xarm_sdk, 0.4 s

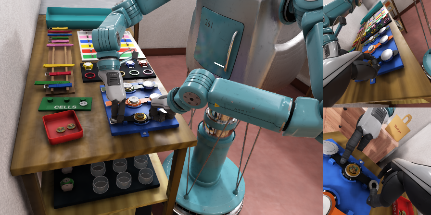R 504 41 835, 0 0 -100, 24 97 0, 19, tips 17 23 107, 17 71 108, 7 43 73. L 403 128 829, 0 -2 -100, -19 98 -2, 0, tips 33 -78 94, 29 -110 121, 5 -40 64. Base. Camera 735 593 1297, -47 -67 -57, -86 51 11
right.set_servo_cartesian([504.4, 40.9, 834.8, 180.0, 0.0, 165.9])
right.set_gripper_position(172)
right.move_thumb(17.3, 22.6, 106.9)
right.move_index(16.7, 70.9, 107.8)
right.move_middle(6.6, 43.2, 73.3)
left.set_servo_cartesian([403.5, 128.4, 828.7, -178.8, -0.1, -169.0])
left.set_gripper_position(0)
left.move_thumb(32.7, -78.5, 94.2)
left.move_index(28.7, -110.1, 121.3)
left.move_middle(5.4, -40.3, 64.0)
base.move(0.0, 0.0, 0.0)

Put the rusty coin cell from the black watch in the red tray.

right.set_servo_cartesian([453.1, 52.6, 843.4, 180.0, 0.1, 158.5])
right.set_gripper_position(131)
right.move_thumb(17.0, 25.1, 106.4)
right.move_index(17.1, 66.9, 107.1)
right.move_middle(5.6, 43.2, 73.6)
left.set_servo_cartesian([402.4, 132.4, 820.8, -181.1, -0.1, -169.1])
left.move_thumb(32.7, -78.4, 94.2)
left.move_index(27.1, -97.3, 125.1)
left.move_middle(5.4, -40.4, 64.2)
